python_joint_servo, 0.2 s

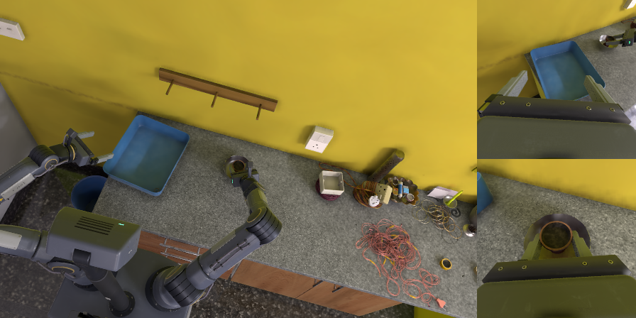R joints 29 42 11 96 83 18 44, 627 -273 43, 71 38 -59, 47 -88 0, 54. L joints 102 40 114 121 134 -32 -11, 453 245 251, 71 -45 -54, -54 -84 0, 110. Torso joints 517. Camera -190 -248 1576, 49 -1 -87, 23 -96 14
right.servo_j([0.506, 0.735, 0.188, 1.672, 1.440, 0.321, 0.772])
right.gripper.move(0.054)
left.servo_j([1.777, 0.693, 1.986, 2.113, 2.340, -0.558, -0.184])
left.gripper.move(0.110)
torso.move(0.517)

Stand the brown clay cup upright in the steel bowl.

right.servo_j([0.506, 0.737, 0.189, 1.671, 1.442, 0.319, 0.769])
right.gripper.move(0.049)
left.servo_j([1.775, 0.693, 1.985, 2.113, 2.340, -0.558, -0.184])
